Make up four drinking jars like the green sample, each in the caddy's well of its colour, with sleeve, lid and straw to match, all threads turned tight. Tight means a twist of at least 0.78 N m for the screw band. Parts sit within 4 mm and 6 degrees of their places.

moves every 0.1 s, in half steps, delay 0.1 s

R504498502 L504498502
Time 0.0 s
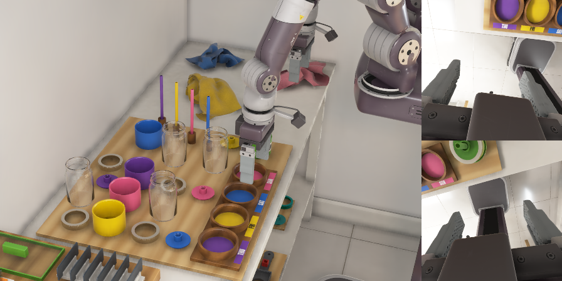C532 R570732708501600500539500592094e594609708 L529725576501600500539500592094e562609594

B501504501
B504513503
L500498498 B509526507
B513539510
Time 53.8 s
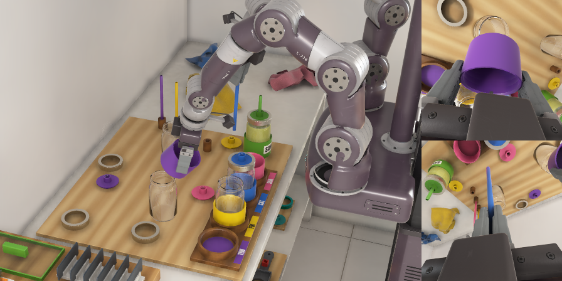C532 R522714658479596517438500422009e594627661 L489751622483595525498474597084e538642590

R523524437498482500500 L552514433525396469500
R515534460498490500500 L550518435525398469500
R508534482 L547526439525398467500
R502522494 L543536443523398467500
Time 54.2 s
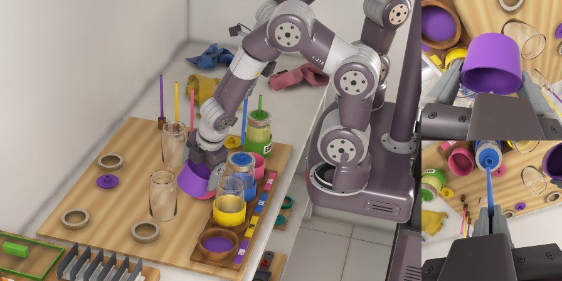C532 R526717645478596514447500415009e595627660 L499754608484594531427468561084e544641581

L539548447523398467500
R500500500500498500500 L535566453525400469500e481544474
L531584459525406471500
L521584472519430476500
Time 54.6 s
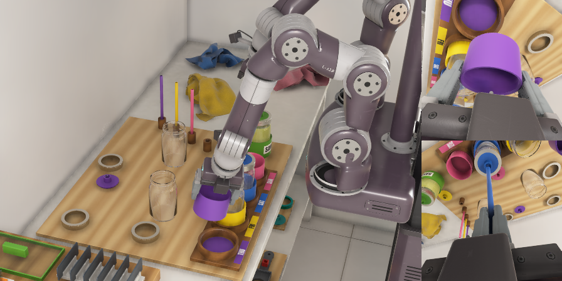C532 R527720645478597513448500415009e594628659 L507764597482592536402485489084e543647575

L510568488510456484500
L504538496504480494500
L502512500
hold
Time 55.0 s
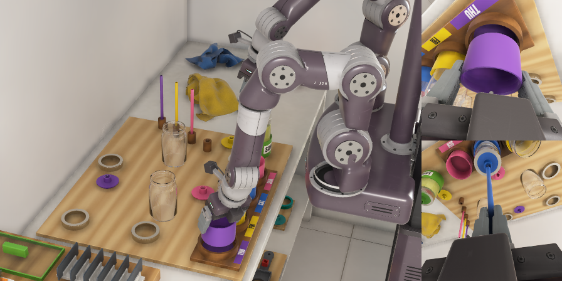C532 R526720645478597513448500414009e594628659 L510779593480591538412500453084e538659572

hold
hold
hold
R502498502 L500498502
R502498504 L500498504
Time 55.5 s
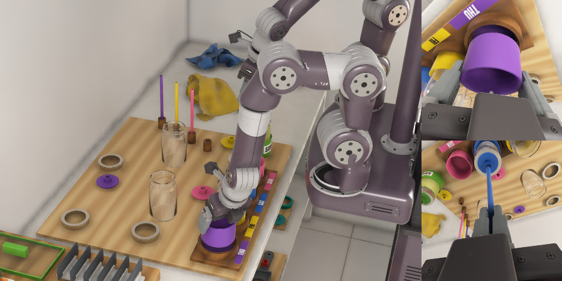C532 R526720645478597513448500414009e594628659 L510779593480591537412500453084e538659572

hold
hold
Re482476492
Re482476492
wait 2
R502506498500502500500 L502502500
R502516494 L502504500
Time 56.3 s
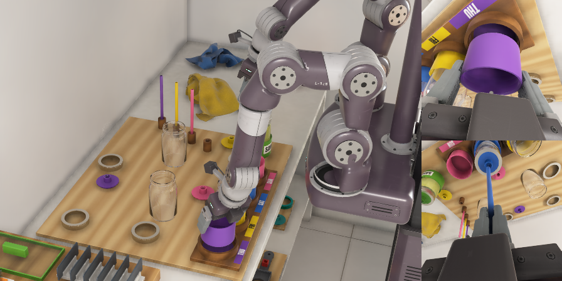C532 R526720645478597513448500414009e594628659 L510779594480591537412500453084e538659572

R502532494e480502490 L502510502
R502546498 L502512502
R502564500 L502514500
R502576500 L502514500
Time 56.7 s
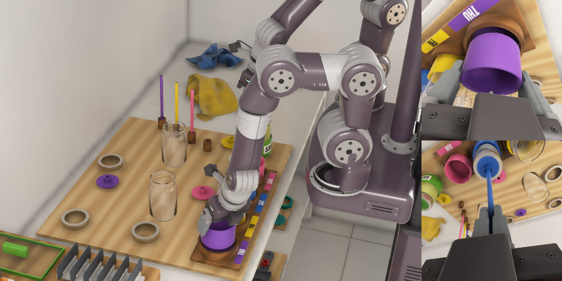C532 R526728644478597514447500415009e590629657 L510781594480591538412500453084e537661572

R502580498498498500500 L502514500
R502580498 L502516500
R502576500 L502516500
R502568500 L500514500
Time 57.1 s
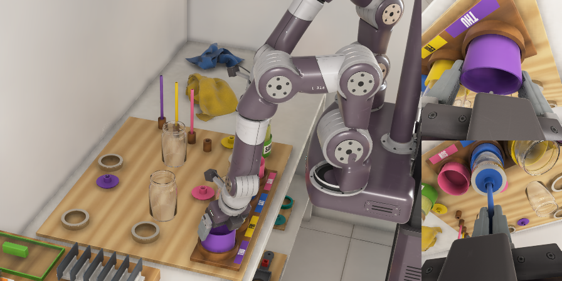C532 R526745644478597514448500415009e581634653 L510785594480591538412500453084e536664572

R502556500 L502510500
R502544498 L502508500
R502530500 L502506500
R502516500500500500525 L502504500500500500510
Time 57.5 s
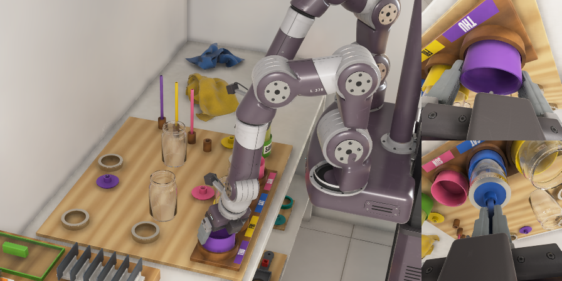C532 R527757644478597514448500415009e574641651 L510788594480591538412500453085e536667572

R502506500
hold
hold
R502494502 L500492502
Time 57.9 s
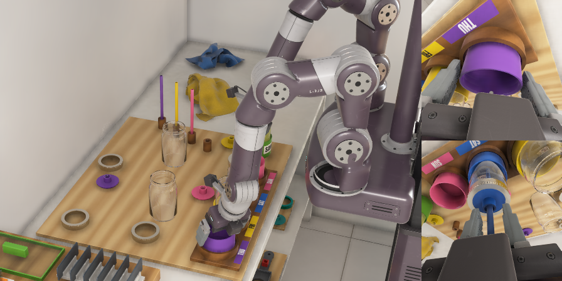C532 R527758644478597514448500415034e573643650 L510788594480591538412500453094e535668572

R502476502 L502468502
R502454500 L502438502
R502426500 L502406508
R506408506498502500500 L500386520504504502500
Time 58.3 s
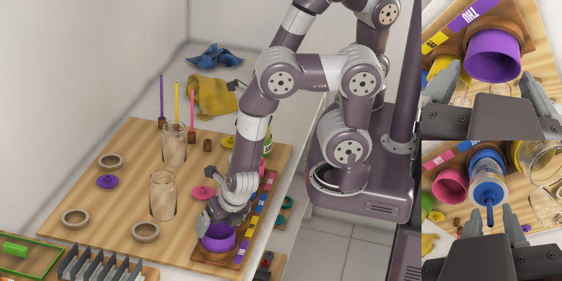C532 R526752644478597514448500415034e575640651 L510780594480591537412500453094e537662572

R519412530496512498500 L493390554506516502500
R533426557496522498500 L488410588508526504460
R544454579494530498500 L483444616510534504460
R552478593494536498500 L481474632512538502473
